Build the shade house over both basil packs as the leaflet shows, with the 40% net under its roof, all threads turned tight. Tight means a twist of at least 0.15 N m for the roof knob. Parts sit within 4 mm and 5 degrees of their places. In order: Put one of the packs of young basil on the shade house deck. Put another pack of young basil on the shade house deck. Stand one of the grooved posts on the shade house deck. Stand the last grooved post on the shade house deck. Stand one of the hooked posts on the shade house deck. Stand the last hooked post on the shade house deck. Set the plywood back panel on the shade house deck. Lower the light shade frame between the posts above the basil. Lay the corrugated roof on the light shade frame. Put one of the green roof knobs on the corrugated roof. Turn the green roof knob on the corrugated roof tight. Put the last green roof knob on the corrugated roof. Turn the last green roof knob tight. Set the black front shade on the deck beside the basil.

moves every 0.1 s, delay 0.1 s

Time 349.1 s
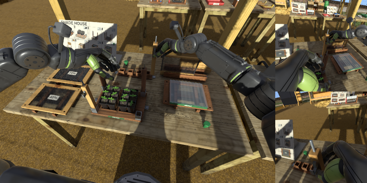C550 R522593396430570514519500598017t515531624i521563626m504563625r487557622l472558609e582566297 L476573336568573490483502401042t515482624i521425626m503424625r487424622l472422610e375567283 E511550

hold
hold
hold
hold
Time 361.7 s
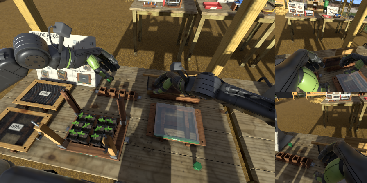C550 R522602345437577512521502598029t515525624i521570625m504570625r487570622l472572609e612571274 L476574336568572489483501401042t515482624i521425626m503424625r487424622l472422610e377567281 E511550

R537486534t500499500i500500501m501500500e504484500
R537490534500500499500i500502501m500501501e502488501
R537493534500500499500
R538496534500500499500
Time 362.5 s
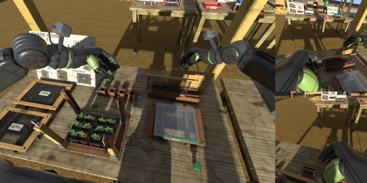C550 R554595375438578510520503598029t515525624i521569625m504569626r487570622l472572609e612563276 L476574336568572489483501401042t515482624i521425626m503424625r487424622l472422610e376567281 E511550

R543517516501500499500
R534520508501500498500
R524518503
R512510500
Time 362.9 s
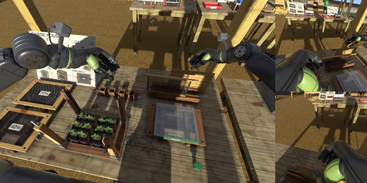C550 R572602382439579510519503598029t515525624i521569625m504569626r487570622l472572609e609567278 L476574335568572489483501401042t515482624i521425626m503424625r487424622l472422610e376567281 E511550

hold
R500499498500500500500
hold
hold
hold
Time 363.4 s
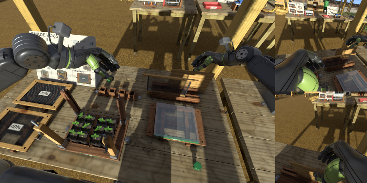C550 R575605382439579510519502598029t515525624i521569625m504569626r487570622l472572609e609568278 L476574335568572489483501401042t515482624i521425626m503424625r487424622l472422610e376567281 E511550

R500499499
R500499500
hold
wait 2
R499509497
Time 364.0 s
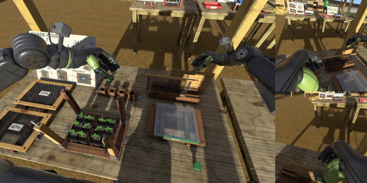C550 R575605383439579510519502598029t515525624i521569625m504569626r487570622l472572609e609568278 L476574335568572489483501401042t515482624i521425626m503424625r487424622l472422610e376567281 E511550

R499519495
R499523496
R500520498e496508501
R500512498e498502501
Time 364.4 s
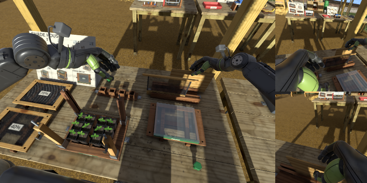C550 R574613382440579510519502598029t515525624i521569625m504569626r487570622l472572609e608572277 L476574336568572489483501401042t515482624i521425626m503424625r487424622l472422610e376567281 E511550

R500503498e499501501
hold
hold
Rt500504500i500495500m500494500r500494500l500495500
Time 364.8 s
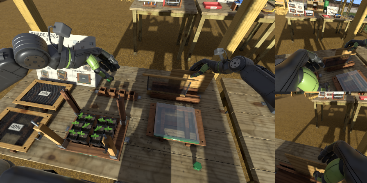C550 R574616381440579510519502598029t515525624i521569625m504569626r487570622l472572609e608573277 L476574335568572489483501401042t515482624i521425626m503424625r487424622l472422610e376567281 E511550

hold
Rt500504500i500495500m500494500r500494500l500495500
Rt500503500i500495500m500494500r500494500l500495500
Rt500503500i500495500m500494500r500494500l500495500
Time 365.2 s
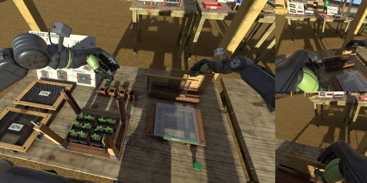C550 R574616381440579510519502598019t515529624i521564625m504563626r487563622l472566609e608573277 L476574336568572489483501401042t515482624i521425626m503424625r487424622l472422610e376567281 E511550

Rt500503500i500495500m500494499r500494500l500494500
Rt500504500i500495500m500494499r500494500l500494500
Rt500504500i500495500m500495500r500494499l500494500
Rt500504500i500494500m500495500r501494499l500494500
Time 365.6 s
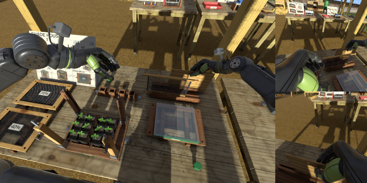C550 R574616382440579510519502598008t515533624i521557626m504555625r487555622l472559609e608573277 L476574336568572489483501401042t515482624i521425626m503424625r487424622l472422610e376567281 E511550

Rt500504500i500494500l501495500
Rt500502500
Rt501507498i500497498m500498499l500495500
Rt501514495i500494497m501497498
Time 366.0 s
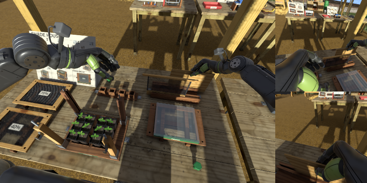C550 R574615382440579510519502598002t515534625i521552626m504552626r488552622l473553609e608573277 L476574336568572489483501401042t515482624i521425626m503424625r487424622l472422610e376567281 E511550

Rt502520492i499492495m501495497r500498499
Rt502518493i499492496l501498499
Rt502519493i499491496m500494497r500497499l502497499
R500497499
R500491499
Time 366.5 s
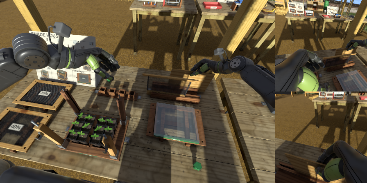C550 R574616381440579510519502598000t515537624i521551624m504551625r487551621l472550610e608573277 L476574335568572489483501401042t515482624i521425626m503424625r487424622l472422610e376567281 E511550

R500484499
R501479499
R501478499
R500479498
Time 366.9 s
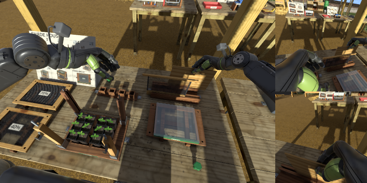C550 R574609382439579510519502598000t515537624i521551624m504551625r487551622l472550610e609570277 L476574335568572489483501401042t515482624i521425626m503424625r487424622l472422610e376567280 E511550

R500482498
R500489499
hold
hold
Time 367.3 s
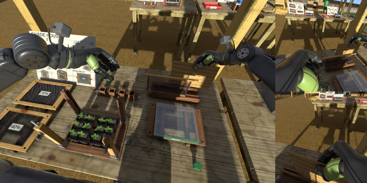C550 R574604381440579510519502598000t516537624i521552625m504551625r488550621l473548609e610567277 L476574335568572489483501401042t515482624i521425626m503424625r487424622l472422610e376567281 E511550

R500484499
R500469499
R501456499e502478502
R500451498
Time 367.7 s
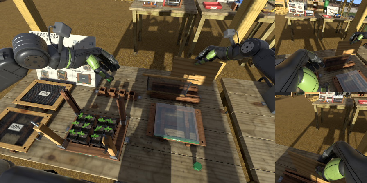C550 R574595381439579510519502598000t516537624i521552625m504551625r488550621l473548609e610565277 L476574335568572489483501401042t515482624i521425626m503424625r487424622l472422610e376567280 E511550

R500446499
R500447499t500518493l499500500
R500447499
R500449499
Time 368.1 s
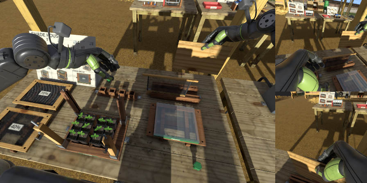C550 R574573381439579510519502598000t516537624i521552625m504551625r488550621l473548609e610554279 L476574335568572489483501401042t515482624i521425626m503424625r487424622l472422610e376567281 E511550

R500457499e492476507
R500467499
R500482499
R500493499
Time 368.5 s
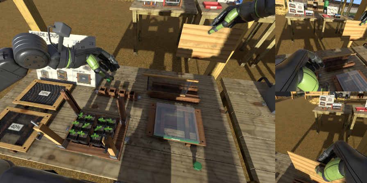C550 R574556382439579510519502598000t516537624i521552625m504551625r488550621l472548609e608545281 L476574335568572489483501401042t515482624i521425626m503424625r487424622l472422610e376567281 E511550

hold
hold
R500499498
B498504500
R500499498 B495510500
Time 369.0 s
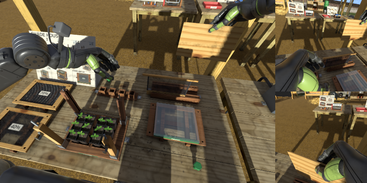C550 R574556382439579509518502598000t516537624i521552625m504551625r488550621l472548609e607544281 L476574335568572489483501401042t515482624i521425626m503424625r487424622l472422610e376567281 E511550

B492518500
B489526500
B485533500
B482539500
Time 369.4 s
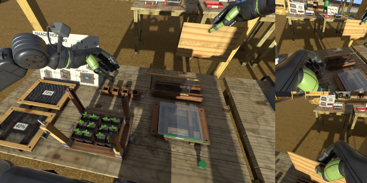C550 R574556381439579510519503598000t516537624i521552625m504551625r488550621l472548609e606544281 L476574335568572489483501401042t515482624i521425626m503424625r487424622l472422610e374567280 E511550

B479544499
B477550499
B475554500
B474557500
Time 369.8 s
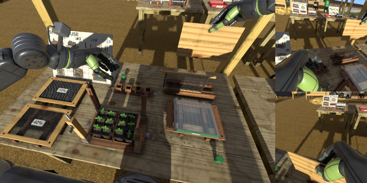C550 R574556381439579510518502598000t516537624i521552625m504551625r488550621l472548609e607544281 L476574335568572489483501401042t515482624i521425626m503424625r487424622l472422610e376567280 E511550

B473560500
B472563499
B471563499
Rt500518493i500491497r501498499 B471563500
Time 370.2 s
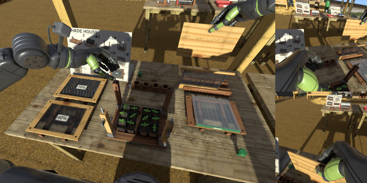C550 R574556381439579509518502598000t516537624i521552625m504551625r488550621l472548609e607544281 L476574335568572489483501401042t515482624i521425626m503424625r487424622l472422610e376567280 E511550

B471562500
B472561499
B474558499
B475554500
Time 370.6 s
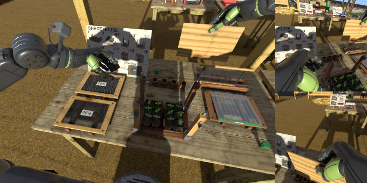C550 R574556382439579510519502598000t516537624i522552626m504551625r488549621l472548609e608544281 L476574335569572489483501401042t515482624i521425626m503424625r487424622l472422610e377567281 E511550

B477549500
B479545500
B482539500
B485533500
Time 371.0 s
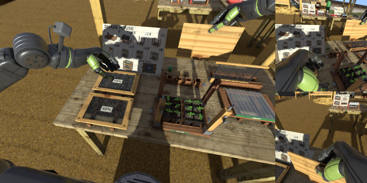C550 R575556382439579510519502598000t516537624i522552626m504551625r488549621l472548609e608544282 L477574336569572489483501401042t515482624i521425626m503424625r487424622l472422610e377567281 E511550

B488526500
B491519500
B495511500
hold
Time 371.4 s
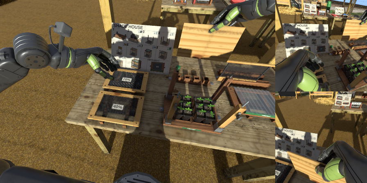C550 R575556382439579510519502598000t516537624i522552626m504551625r488549621l472548609e609544282 L477574336569572489483501401042t515482624i521425626m503424625r487424622l472422610e378567281 E511550

hold
hold
hold
hold
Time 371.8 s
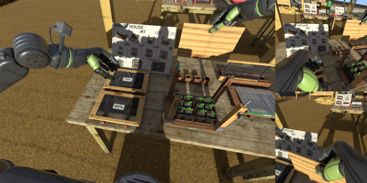C550 R575556382439579509519503598000t516537624i522552626m504551625r488549621l472548609e607544281 L477574336568572489483501401042t515482624i521425626m503424625r487424622l472422610e376567281 E511550

hold
hold
hold
hold
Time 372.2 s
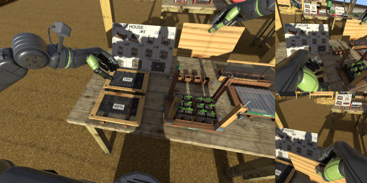C550 R574556382439579510519502598000t516537624i522552626m504551625r488549621l472548609e608544281 L476574335568572489483501401042t515482624i521425626m503424625r487424622l472422610e377567281 E511550

hold
E497499
E479492
E449482
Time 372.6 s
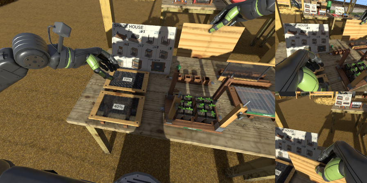C550 R574556382439579509518502598000t516537624i522552626m504551625r488549621l472548609e607544282 L476574335568572489483501401042t515482624i521425626m503424625r487424622l472422610e376567280 E511550

E417471
Ri498490496m501495498r500499499 E395463
E391462
E408467
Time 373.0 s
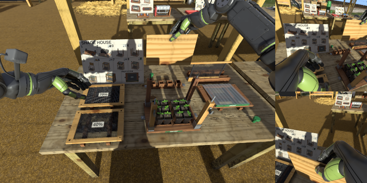C544 R527558396439579492489502599000t516537624i522552626m504551625r488549621l472548609e588546309 L447576323569572509512501401042t515482624i521425626m503424625r487424622l472422610e367569242 E494544

E440479
hold
hold
hold
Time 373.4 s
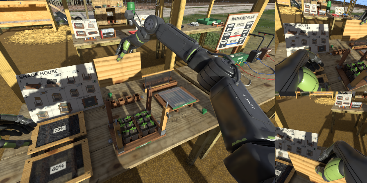C538 R474560395445579473459502591000t516538624i521553626m505551625r488550620l472548609e558549332 L420578301562572531543501410042t515482624i521425626m503424625r487424622l472422610e370571199 E476537

hold
hold
hold
R509496488501499501500
R517494476502498501500
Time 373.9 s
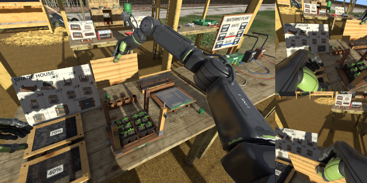C538 R472560394445579472457502590000t516538624i521553626m505551625r488550620l472548609e557549333 L419578300562572531544501410042t515482624i521425626m503424625r487424622l472422610e370572197 E475537

R525493467504496502500r499500500
R528493462505494503500
R525495466504494503500
R519497474503495503500
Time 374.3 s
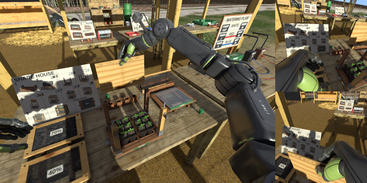C538 R482558381444579474452495588000t516538624i521553626m505551625r487550621l472548609e573552329 L419578300562572531544501410042t515482624i521425626m503424625r487424622l472422610e370572197 E475537

R509499486502497502500
R503499495
hold
hold
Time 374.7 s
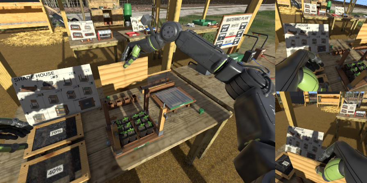C538 R485558376443578475450491586000t516538624i521553626m505551625r487550621l472548609e581554326 L419579300562572531544501410042t515482624i521425626m503424625r487424622l472422610e370572198 E475537

R501502498502500501500e504500498
R501506498504501503500e508503496
R502508498504501503500
R502508498
